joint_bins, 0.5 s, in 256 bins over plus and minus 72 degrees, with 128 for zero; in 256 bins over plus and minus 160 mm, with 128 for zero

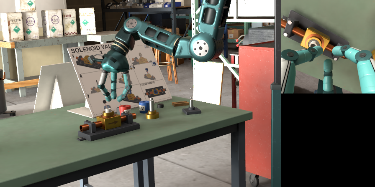R joints 3 7 104 36 -86 118, 472 41 118, 11 -1 -99, -46 -89 -5, 22, tips 0 -20 151, 16 9 151, -16 9 151. Torso joints 845. Base. Camera -307 1404 444, 44 -88 -20, -90 -44 -5

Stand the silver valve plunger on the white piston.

153 105 145 138 154 106 44 128 126 129 132 131 130 124 131 130 128 128 128 128
